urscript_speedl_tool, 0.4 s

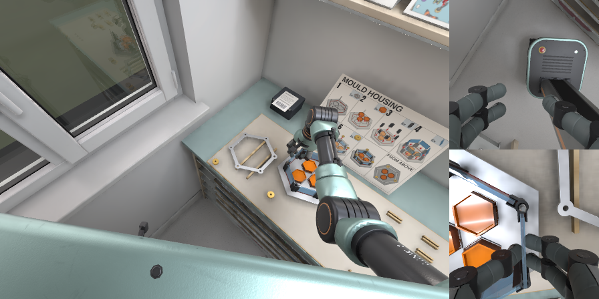R 283 736 419, -4 100 3, -66 -5 75, 0, tips 0 -9 145, 12 7 146, -12 7 146. L -226 719 47, 0 100 0, 99 0 -15, 38, tips 0 28 146, 12 -27 147, -12 -27 147. Base. Camera 826, 0 86 52, 100 0 0

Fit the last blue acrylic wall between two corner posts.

speedl(in_tool([0.000, -0.001, 0.024, 0.00, 0.00, 0.00]), a=5) # right
rq_move(255) # right
set_thumb([0.000, 0.000, 0.000]) # right
set_index([0.000, 0.000, 0.000]) # right
set_middle([0.000, 0.000, 0.000]) # right
speedl(in_tool([0.000, 0.000, 0.000, 0.00, 0.00, 0.00]), a=5) # left
rq_move(177) # left
set_thumb([0.000, 0.000, 0.000]) # left
set_index([0.000, 0.000, 0.000]) # left
set_middle([0.000, 0.000, 0.000]) # left
set_base([0.000, 0.000, 0.000])
